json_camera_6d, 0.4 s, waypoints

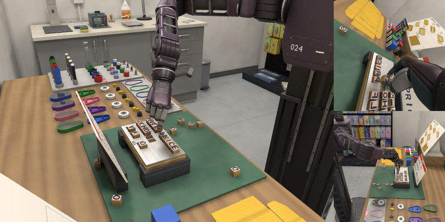R -19 33 737, -17 86 48, -3 48 -88, 7, tips 13 26 104, 13 53 105, 5 37 53, -8 35 47, -18 35 43. Base. Camera 491, 0 -89 -46
{"arm": {"position": [-0.019, 0.033, 0.737], "rotation": [0.985, 0.163, 0.058, -0.028, 0.482, -0.875], "gripper": 0.007, "thumb": [0.013, 0.026, 0.104], "index": [0.013, 0.053, 0.105], "middle": [0.005, 0.037, 0.053], "ring": [-0.008, 0.035, 0.047], "little": [-0.018, 0.035, 0.043]}, "base": [0.000, 0.000, 0.000]}

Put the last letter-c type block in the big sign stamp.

{"arm": {"position": [-0.059, 0.031, 0.742], "rotation": [0.825, 0.474, -0.308, -0.532, 0.468, -0.705], "gripper": 0.000, "thumb": [0.014, 0.038, 0.100], "index": [0.015, 0.040, 0.101], "middle": [0.005, 0.038, 0.053], "ring": [-0.008, 0.035, 0.048], "little": [-0.018, 0.034, 0.043]}, "base": [0.000, 0.000, 0.000]}
